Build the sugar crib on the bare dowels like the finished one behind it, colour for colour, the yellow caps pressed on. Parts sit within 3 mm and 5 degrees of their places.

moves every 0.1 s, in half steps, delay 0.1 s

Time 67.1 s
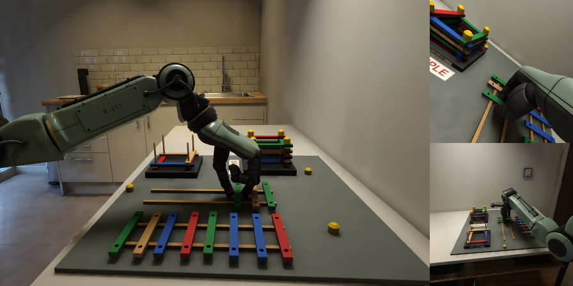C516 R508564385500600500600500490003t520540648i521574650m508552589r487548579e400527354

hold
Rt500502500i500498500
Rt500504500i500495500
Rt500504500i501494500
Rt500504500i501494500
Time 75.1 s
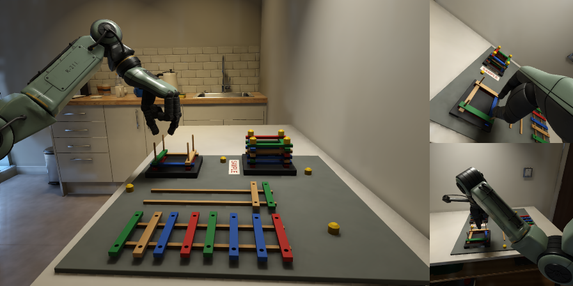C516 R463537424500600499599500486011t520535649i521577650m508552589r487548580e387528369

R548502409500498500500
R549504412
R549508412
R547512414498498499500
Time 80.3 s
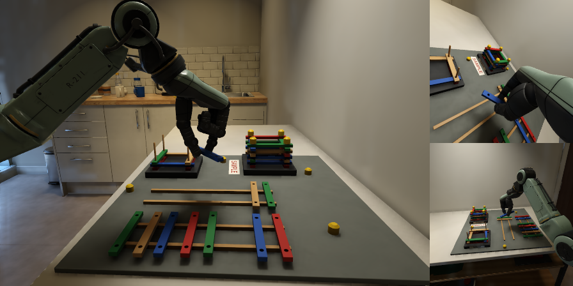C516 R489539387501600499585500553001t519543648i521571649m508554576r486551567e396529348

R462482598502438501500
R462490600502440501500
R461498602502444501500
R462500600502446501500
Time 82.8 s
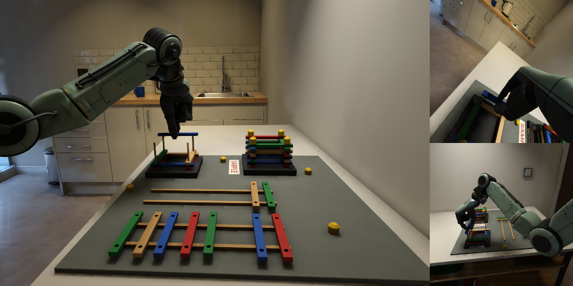C516 R468544443501600500513500599001t519543648i521571649m508554576r486551567e404522368

hold
hold
R500506500
R500514500
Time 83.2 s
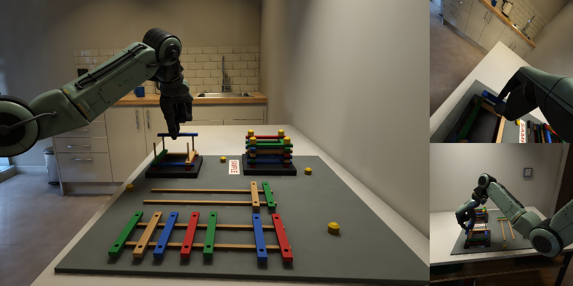C516 R468544443501600500513499599001t519543648i521571649m508554576r486551567e403522368

R500526500
R500534500
R500536500
R500532500
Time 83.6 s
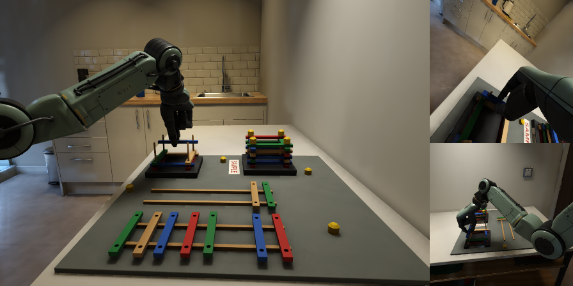C516 R468551443501600500513500599001t519543648i521571649m508554576r486551567e402523367

R500524500
R500514500
hold
R500502500
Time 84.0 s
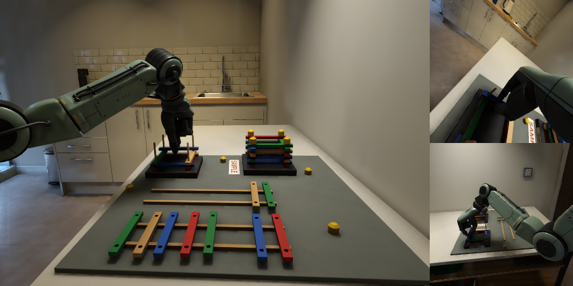C516 R468555443501600500513500599001t519543648i521571649m508554576r486551567e401524366

hold
hold
Rt501508498i501492498
Rt500503499i500497499
Rt500499500i500501500
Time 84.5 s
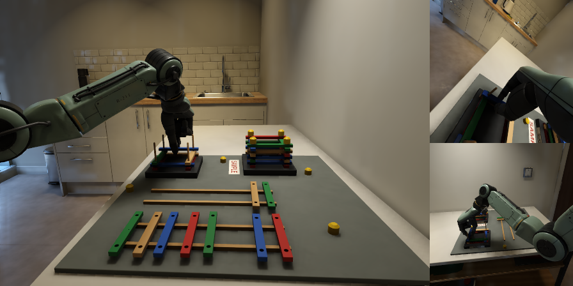C516 R468555443501600500513499599001t519543648i521571649m508554576r486551567e401524366

hold
Rt500499500i500501500
Ri500501500
Rt500497500i499503500
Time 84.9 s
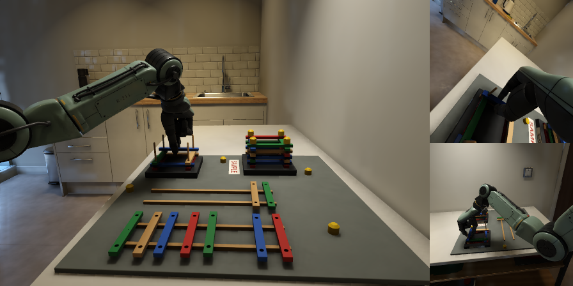C516 R468555443501600500513499599003t519541648i521572650m508554576r486551567e401524366

hold
Rt501497500i500502500m500500502r500499502
Rt500497500i500501500m500498505r500499506
Ri500501500m500498509r500498509
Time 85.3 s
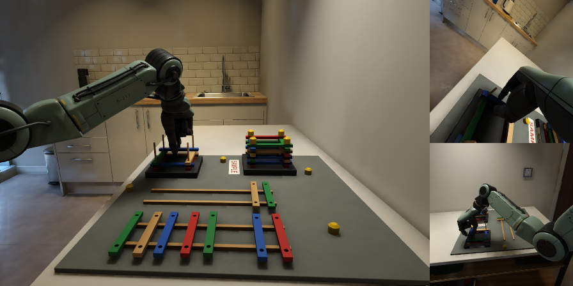C516 R468555443501600500513499599008t519538648i521575650m508554577r487551568e401524366

Rm500499505r500498508
R500496500i500501500m500500503r500499506
R500484500m499500503
R499468497r500500502
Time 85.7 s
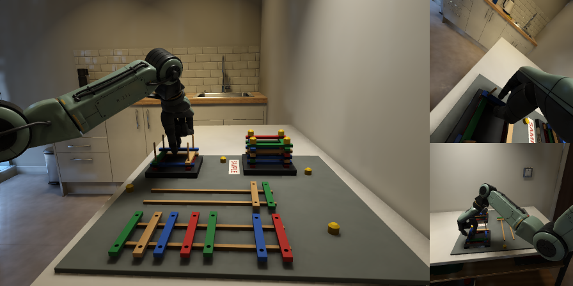C516 R468555443501600500513499599009t519536648i521577650m508552584r487549578e401524366

R502444494m500500503
R505428489m500500503
R516434470500506500500
R527452446499514502500m500501502
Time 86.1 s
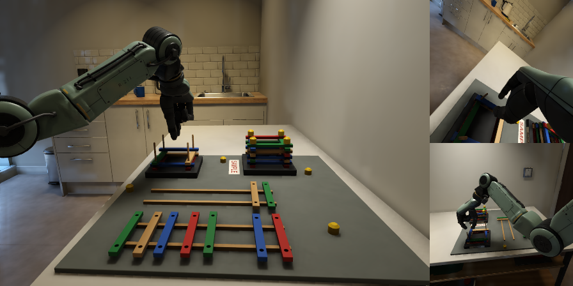C516 R468544442502600501513499599010t519536648i521577650m508552587r487549579e404522367

R537474426499524502500
R542492410499534502500m500500501
R546500405499542502500
R546500405500548500500
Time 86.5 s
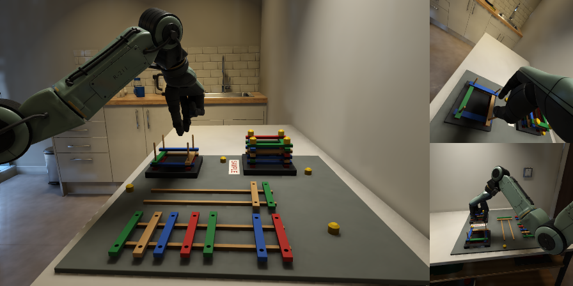C516 R477537424501600500535500594010t519536648i521577650m508552589r487549580e405523362

R546504405498552499500
R546506405498556499500
R546512408500558500500
R546518408499558502500
